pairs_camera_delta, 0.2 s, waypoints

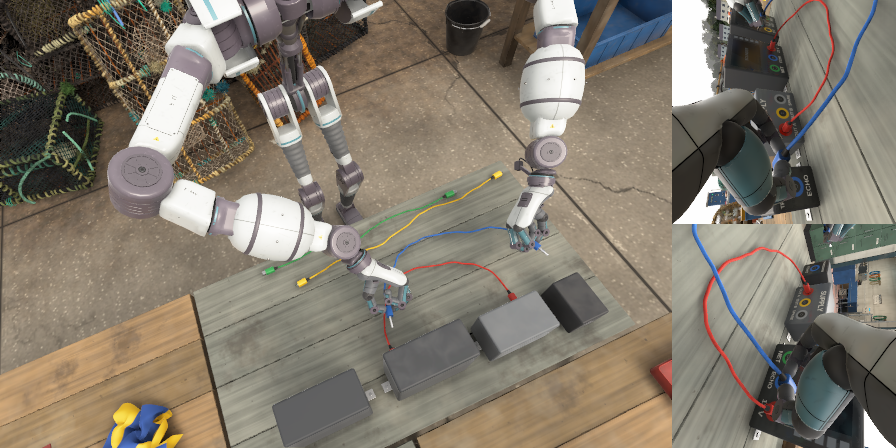R 139 233 1048, 8 95 31, 99 -11 6, 2, tips 24 42 133, 27 74 135, 9 56 79. L 542 61 1088, 48 81 34, 79 -57 25, 3, tips 24 -41 133, 27 -73 136, 9 -56 78. Base. Camera 1149, -12 -48 -87

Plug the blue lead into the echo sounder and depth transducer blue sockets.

R: position x=+45 y=+13 z=-9 rotation rx=-1.1 ry=-6.7 rz=-9.9 grip=-2 thumb thumb_x=+2 thumb_y=+13 thumb_z=-6 index index_x=+2 index_y=-13 index_z=-7 middle middle_x=+0 middle_y=-1 middle_z=+1 | L: position x=+27 y=+20 z=-10 rotation rx=+1.7 ry=+5.4 rz=+10.6 grip=-3 thumb thumb_x=+2 thumb_y=-13 thumb_z=-6 index index_x=+3 index_y=+13 index_z=-7 middle middle_x=+0 middle_y=+0 middle_z=+0 | base forward=+0 left=+0 turn_left=+0.0
